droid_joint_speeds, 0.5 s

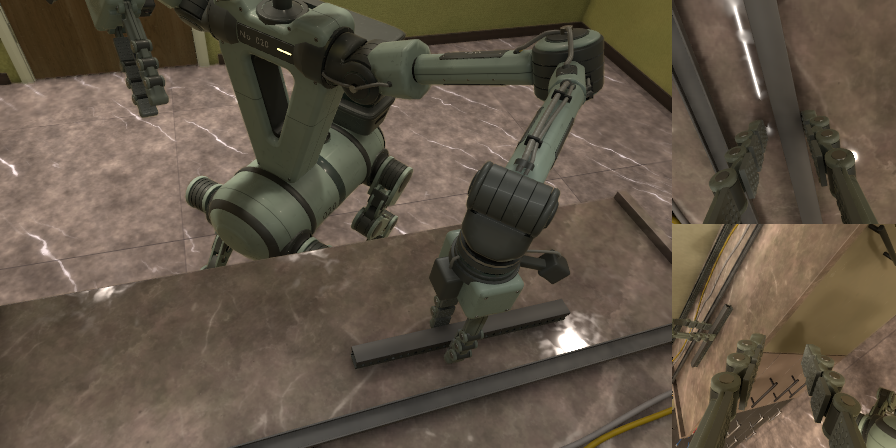R joints 141 36 -102 114 123 -45 91, 455 83 177, 34 67 -66, -5 -69 -72, 38. L joints -4 115 8 83 115 -95 -44, 446 568 29, 0 0 -100, -65 -76 0, 36. Torso joints 178. Camera 791 601 578, -56 -35 -75, -57 82 5

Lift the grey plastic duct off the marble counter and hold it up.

[0.00, 0.00, 0.00, 0.00, 0.00, 0.00, 0.00, 0.67, 0.00, 0.00, 0.00, 0.00, 0.00, -0.01, 0.00, 0.84, 0.000]
